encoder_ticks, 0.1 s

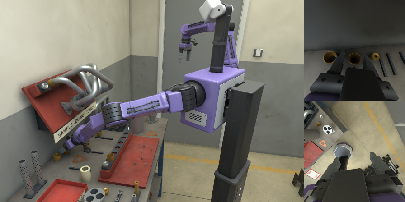R joints 169 2 -19 90 30 -95 9, 468 -379 1267, 0 0 -100, 0 -100 0, 94. L joints 76 55 64 64 -142 -21 87, 668 505 834, 71 20 -67, 27 -96 0, 58. Torso joints 817. Base. Camera -348 932 1523, 61 -71 -36, -75 -66 2
3970,2074,1829,3070,2389,973,2148,94,2911,2675,2774,2776,434,1810,3041,58,817,0,0,2048

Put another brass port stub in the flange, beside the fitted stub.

3972,2073,1829,3072,2389,973,2148,94,2904,2655,2769,2742,441,1827,3034,58,817,0,0,2048
